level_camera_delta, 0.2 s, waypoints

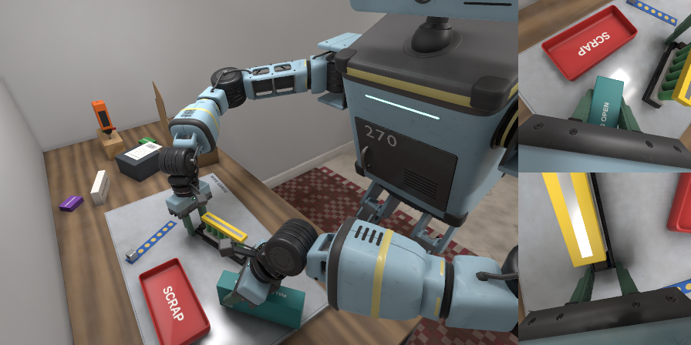R -186 566 552, 9 99 -9, -62 -1 -79, 39. L -65 531 337, -53 83 17, 31 0 95, 39. Base. Camera 591, -2 57 82, 100 3 0

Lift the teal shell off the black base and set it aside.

R500500499501500501495 L500505500500500500523 B500500500
